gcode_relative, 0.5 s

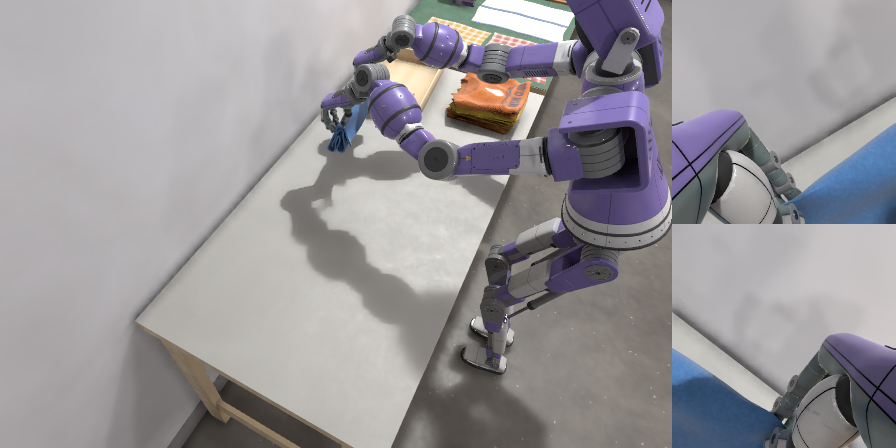R 686 -144 198, 0 -1 -100, 100 3 0, 4, tips 15 31 124, 22 50 126, 4 50 127, -13 48 122. L 679 69 197, 0 0 -100, -100 -3 0, 4, tips 16 -29 125, 22 -49 125, 4 -48 125, -12 -48 122. Base. Camera 198 1054 1091, 28 -56 -78, -90 -44 0

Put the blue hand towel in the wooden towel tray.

T1 G91 G1 X0.0 Y0.0 Z0.0 A0.0 B0.0 C0.0 S0.0
T2 G91 G1 X0.0 Y0.0 Z0.0 A0.0 B0.0 C0.0 S0.4
M100 (base) -7.3 -88.0 -0.1
